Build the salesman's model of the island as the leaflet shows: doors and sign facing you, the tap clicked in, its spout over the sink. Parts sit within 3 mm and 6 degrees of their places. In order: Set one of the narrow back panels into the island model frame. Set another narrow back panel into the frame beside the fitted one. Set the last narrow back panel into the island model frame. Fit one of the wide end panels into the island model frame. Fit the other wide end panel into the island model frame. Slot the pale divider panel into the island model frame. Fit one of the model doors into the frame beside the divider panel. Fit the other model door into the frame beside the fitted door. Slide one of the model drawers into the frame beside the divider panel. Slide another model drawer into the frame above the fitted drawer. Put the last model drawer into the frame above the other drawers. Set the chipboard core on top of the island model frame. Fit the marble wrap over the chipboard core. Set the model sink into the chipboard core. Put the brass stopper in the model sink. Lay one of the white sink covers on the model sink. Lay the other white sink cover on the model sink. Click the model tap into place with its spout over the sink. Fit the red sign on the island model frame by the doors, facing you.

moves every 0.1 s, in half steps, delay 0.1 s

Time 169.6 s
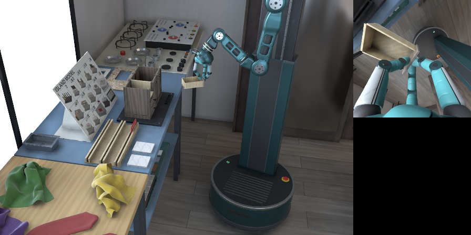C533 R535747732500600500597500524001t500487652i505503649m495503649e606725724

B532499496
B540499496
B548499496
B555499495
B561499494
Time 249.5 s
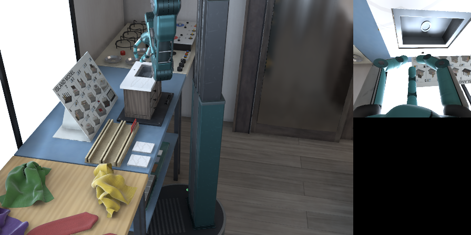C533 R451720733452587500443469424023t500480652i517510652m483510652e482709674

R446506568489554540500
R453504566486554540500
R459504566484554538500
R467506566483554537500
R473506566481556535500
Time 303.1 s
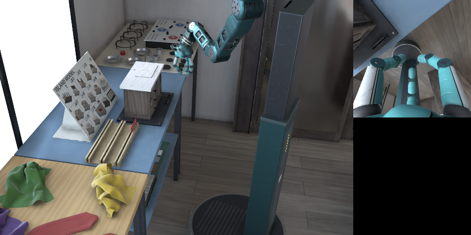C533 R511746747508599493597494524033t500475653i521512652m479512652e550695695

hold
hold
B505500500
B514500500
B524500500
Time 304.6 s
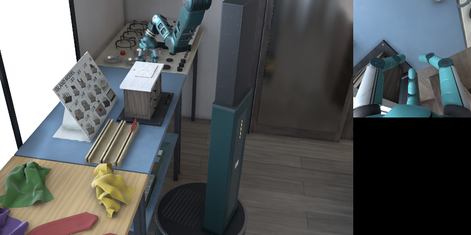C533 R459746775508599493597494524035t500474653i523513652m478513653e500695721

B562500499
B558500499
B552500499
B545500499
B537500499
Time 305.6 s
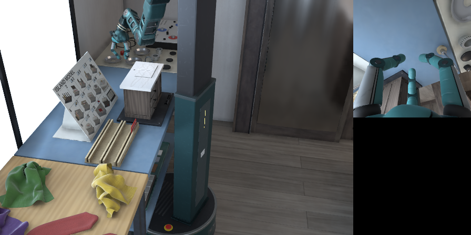C533 R421747795508599493597494523035t500474653i523513652m478513653e459695742

R523486509501506501500 B500500500
R539476523503514503500
R556466534504522504500
R571458540504528504500
R578456541504530504500
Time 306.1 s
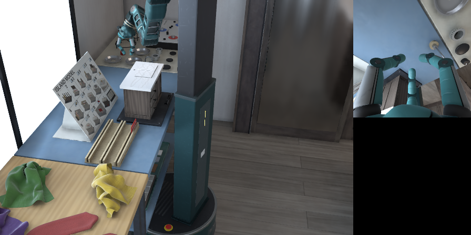C533 R430740801505600495599496511035t500474653i523513652m478513653e463696743

R579460540506528503500
R568476534506524503500
R551496529504520501500
R537518523503516503500
R527538516501510501500
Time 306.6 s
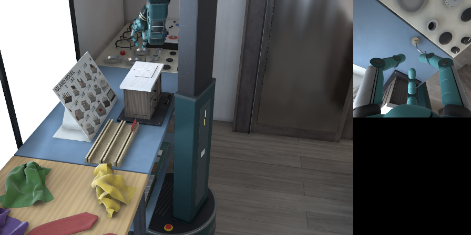C533 R448734810500600499599499488035t500474653i523513652m478513653e472695746

R517562509503506500500
R510580504503504500500
R504592501
R500592500
R500574500
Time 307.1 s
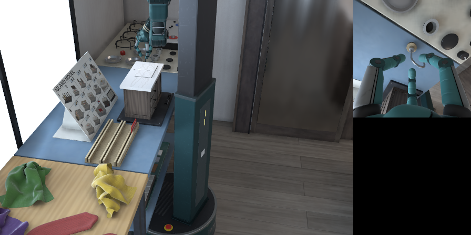C533 R452754812500600499599500483035t500474653i523513652m478513653e475697744

R500550500
R500524500
R499506499500500500500
R499500499
hold
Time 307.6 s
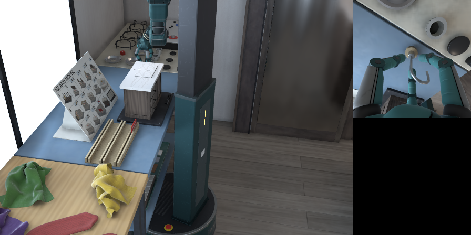C533 R452764812500600499599500483035t500474653i523513652m478513653e475697744

hold
hold
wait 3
R499512499
R499526499500502500500
R499534499
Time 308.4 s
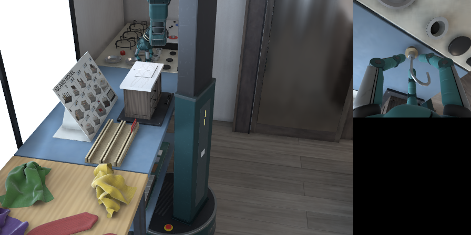C533 R451765812500600499599500483035t500474653i523513652m478513653e474696744

R499534499
R499530499
R500524500
R501514499
hold
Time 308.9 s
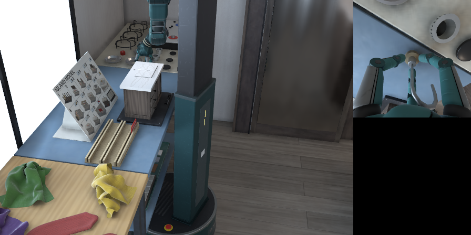C533 R451773812500600499598500482035t500474653i523513652m478513653e474695746

R500500500
Rt500503500i498499500m503499500
Rt500506500i496498500m504497500
R500500500
Rt500506500i496498500m505497500
Rt500506500i496498500m505497500
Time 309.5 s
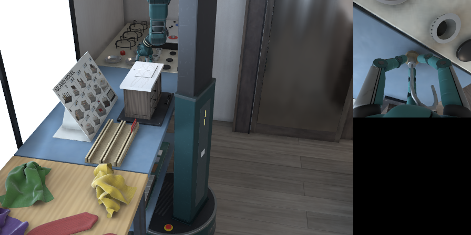C533 R451774812500600500598500482026t500479653i519511652m481511653e474695746

Rt500505500i496498500m505497500
Rt500506500i496498500m505497500
Rt500501499i496498500m501500499
Rt500500499i496498500m500500499
Rt500510496i490494495m512493494
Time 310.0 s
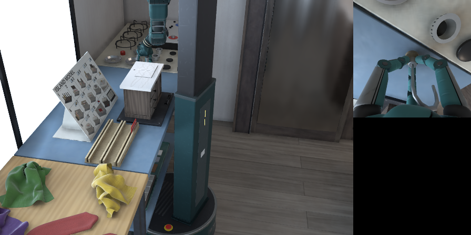C533 R451774812500600500598500482017t500484653i515509653m485509653e474695746

Rt500525487i474485481m529483480
Rt500531480i467481471m536479470
Rt500529481
Ri468482473m535480471
Ri468482474
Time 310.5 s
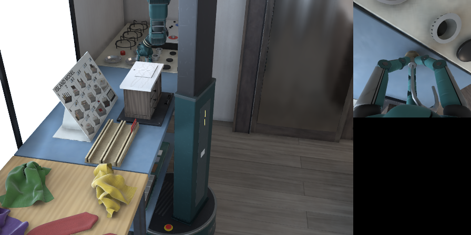C533 R451774812500600499598500482013t500486652i513507651m487508652e474695746

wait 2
R499484499
R494468494500498500500
R482464482500494500500
R466464466500488500500
R449458452500482500500t500532478i465480469m538477466
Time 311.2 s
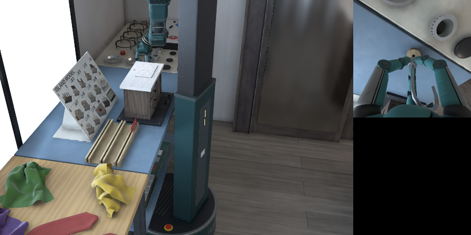C533 R449768810500600500599500484013t500486652i513507651m487508652e474697743

R435452440500478500500t500535474i462478463m541476460
R428450433500476500500t500538471i459477458m544474454
R425454430500474500500
R425462430499474501500
R427472432499476501500
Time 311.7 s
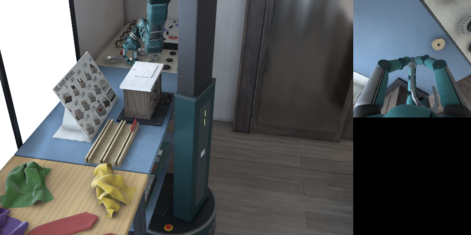C533 R432756794500600501600500505012t500487652i513507651m487508652e468703731

R442484445499482501500
R459494462499486499500
R479498482
R493498496499498501500
R500500500
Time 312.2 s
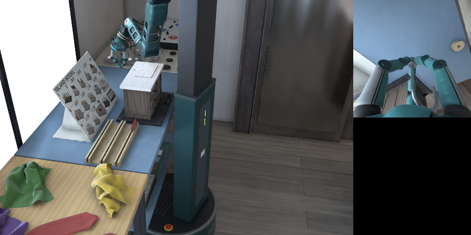C533 R419752781500600500598500520012t500487652i513507651m487508652e464705726

hold
hold
hold
B498500498
B491500493
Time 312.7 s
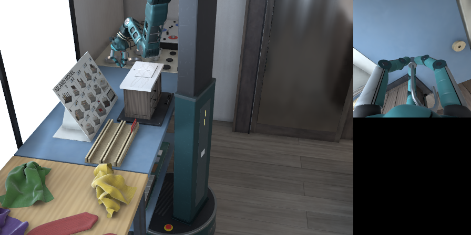C533 R419752781500600500598501520012t500487652i513507651m487508652e464705726

B481500485
B471501477
B462501470
R508496497t499533476i462479465m540476462 B454501465
R506496497t499528481i467482473m535479470 B448502460
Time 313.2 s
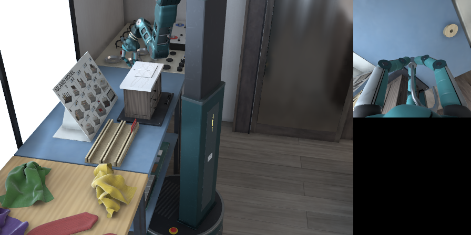C533 R438752780500600500599500513012t500487652i513507651m487508652e477705722

Rt499528482i468483474m534479472 B442503453
R501498499t499528482i468483474m534479471 B437503451
Rt499528482i468483474m534479471 B433503451
R503498497t499531478i464481468m538477465 B432503449
Rt499531479i464481469m537477466 B432503447
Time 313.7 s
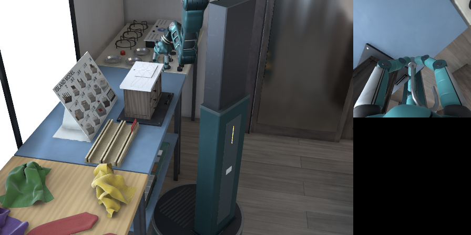C533 R485752771499600500600501495013t500487652i513507651m487508652e511705707

Rt499528482i468483474m534479471 B433503448
Rt499528482i468483474m534479471 B436503451
Rt499528482i468483474m534479471 B441503454
Rt499530480i466482471m536478468 B446503458
Rt499533477i462480466m539476463 B452502464
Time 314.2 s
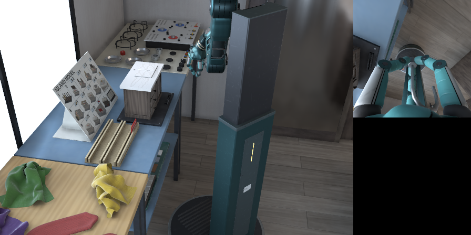C533 R531752752499600500597501476013t500487652i513507651m487508652e545705685

Rt499536473i460478460m542474457 B460502471
Rt499537471i458477457m543474454 B469501477
R494502503t499533476i462480465m540475462 B478501485
Rt499528482i467483473m534478471 B488501492
Rt499528482i468483473m534478471
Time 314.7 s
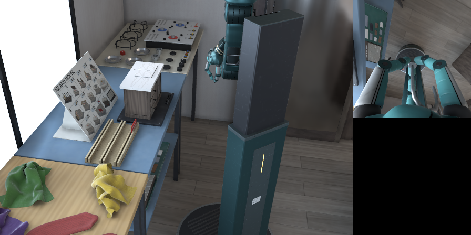C533 R552752739499600500594501467012t500487652i513507651m487508652e561705669

Rt499528482i467483473m534478471
Rt499528482i467483473m534478471
Rt499528482i467483473m534478471
Rt499528482i467483473m534478471
Rt499528482i467483473m534478471
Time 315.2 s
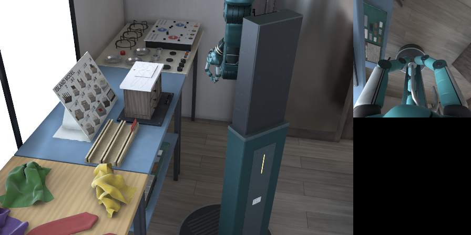C533 R551752740499600500594500467013t500487652i513507651m487508652e562705669

Rt499528482i467483473m534478471
R499500501t499528482i467483473m534478471
Rt499528482i467483473m534478471
Rt499528482i467483473m534478471
R492494497t499528482i467483473m534478471
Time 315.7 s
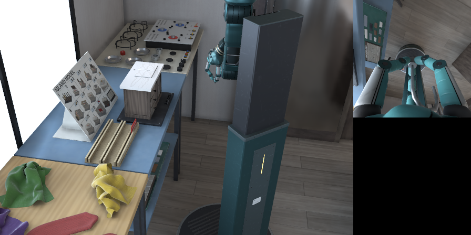C533 R552752740499600500594501467013t500487652i513507651m487508652e562705669

R469480494500498500500t499528482i467483473m534478471
R443468491t499528482i467483474m534478471
R422456487500496500500t499528482i467483474m534478471
R410450485t499531478i464481468m538476465
R404446485497496500500t499534475i461479463m541474459
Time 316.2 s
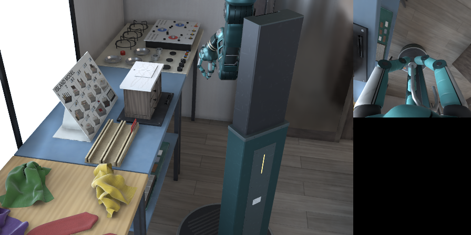C533 R538744737500600500595500469013t500487652i513507651m487508652e558705668

R407446485497496500500t499537471i458478457m543473453
R407446485499496501500t499537471i458478457m543473453
R407446485500496500500t499537471i458478457m543473453
R407446485500496500500t499537472i458478458m543473454
R407446485499496501500t499537472i458478458m543473454
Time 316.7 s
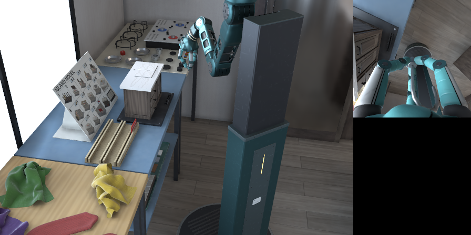C533 R512729733500600499596499472012t500487652i513507651m487508652e548703672

R405446487499496501500t499537472i458478458m543473454
R405448487499496501500t499537472i458478458m543473454
R404452485499496501500t499537471i458478457m543473453
R402460484500496500500t499537472i458478458m543473453
R397474484500494500500t499537472i459478458m543473453
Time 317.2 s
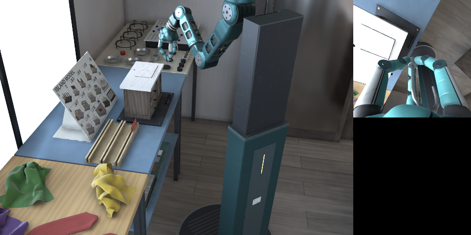C533 R486716729500600498597500476012t500487652i513507651m487508652e534696679

R394492484t499537472i459478458m543473453
R394510484499496501500t499537472i458478458m543473453
R397524484500494503500t499537472i459478458m543473453
R400532484t499537472i459478458m543473453
R414532487501496501500t499537472i459478458m543473453
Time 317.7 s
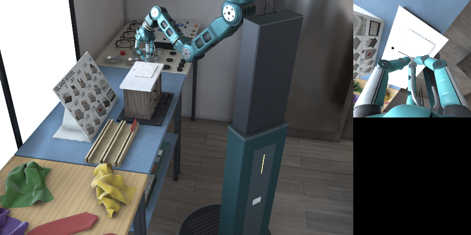C533 R457717724500600497598499480012t500487652i513507651m487508652e518687679

R436524490t499537472i459478458m543473453
R460516494t499537472i459478458m543473453
R484508499t499537472i459478458m543473453
Rt499535473i460479460m542473455
Rt499531479i464482469m538476464
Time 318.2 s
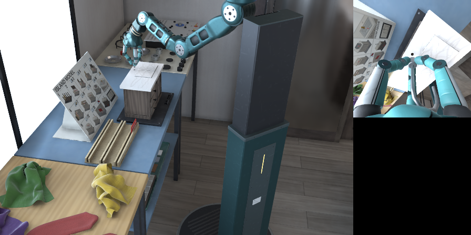C533 R445722722500600498598499482012t500487652i513507651m487508652e510682678

Rt499527483i468484475m535477470
Rt499527483i468484475m535477470
Rt499528482i468484474m535477469
Rt499528482i468484474m535477469
Rt499528482i468484474m535477469
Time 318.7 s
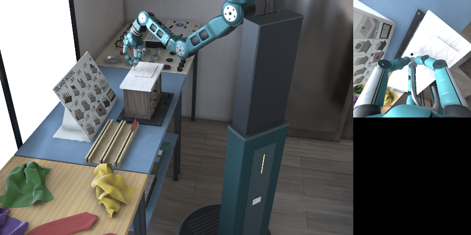C533 R445722722500600498598500482013t500487652i513507651m487508652e511682678

Rt499528482i468484474m535477469
Rt499528482i468484474m535477469
R500500500t499528482i468485474m535477469
R499506501t499528482i468485474m535477469
R496514504t499528482i468485474m535477469
R496516504499500501500t499528482i468485475m535477469
R499514501t498528482i468485475m535477469
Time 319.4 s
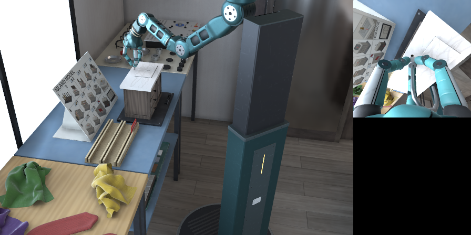C533 R445724722500600497598500482013t500487652i513508651m487508652e511682678

R501514501t498528482i468485475m535477469
R501512499t498528482i468485475m535477469
R500510500t498528483i468485475m535477469
R500510500t498528483i468485475m535477469
R500508500t498528482i468485475m535477469
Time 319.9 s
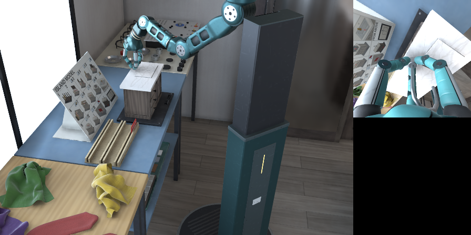C533 R445727723499600497598500482013t500487652i513508651m487508652e511683678

Rt498528482i468485475m535477469
Rt498528482i468485475m535477469
Rt498528482i468485475m535477469
Rt498528482i468485475m535477469
Rt498528482i468485475m535477469
Rt498528482i468485475m535477469
Rt498528482i468485475m535477468
Rt498528482i468485475m535477468
Rt498528482i468485475m535477468
Rt498528482i468485475m535477468
Rt498528482i468485475m535477468
R500504500t498528482i468485475m535477468
R500508500t498528482i468485475m535476468
R500514500t498531479i465483471m539475463
R500520500t498534475i461481465m541473457
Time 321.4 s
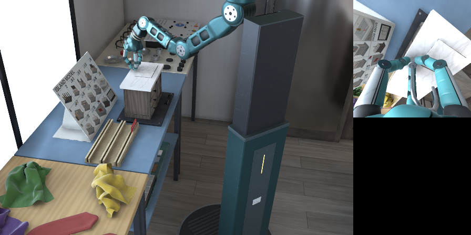C533 R445728723499600497598501482013t500487652i513508651m487508652e511683678

R500524500t498537472i459479460m544472451
R500528500t498537472i459479460m544472451
R501532501t498537472i459479460m542473455
Rt500537471i459476458
R500526500
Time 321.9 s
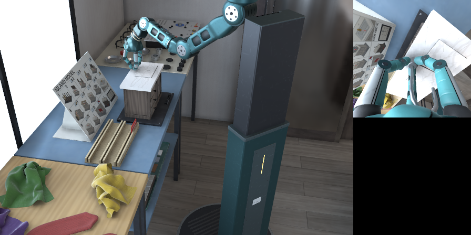C533 R444729723498600498598502482012t500487652i513507650m487508652e511683678

R500516500
R501506499
R501496499
R501490499
Rt500536472i460477460m543475456
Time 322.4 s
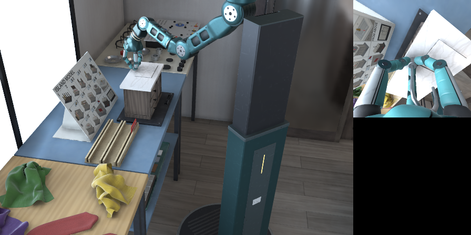C533 R444729723499600497598500482012t500487652i513507651m487508652e511683678

Rt500532478i465479468m539478465
Rt500528482i469482475m535480472
Rt500530480i467481472m537479469
R499500501t500535475i462478464m541476460
R499504501t500531478i465480469m538478465
